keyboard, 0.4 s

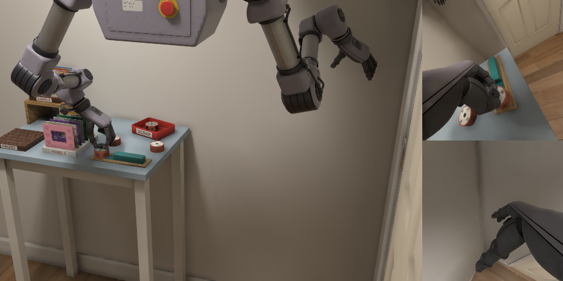R 463 475 1685, -1 87 48, 98 10 -17, 96, tips 15 -12 123, 26 105 124, 5 106 125, -16 106 122, -40 102 103. L -384 767 1705, -1 100 1, -99 -1 11, 19, tips 15 -30 124, 22 -64 125, 5 -64 124, -12 -43 56, -28 -40 51. Base. Camera 816, 0 40 92, 100 -1 0

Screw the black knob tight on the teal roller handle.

L> a1 w2 e47 x14
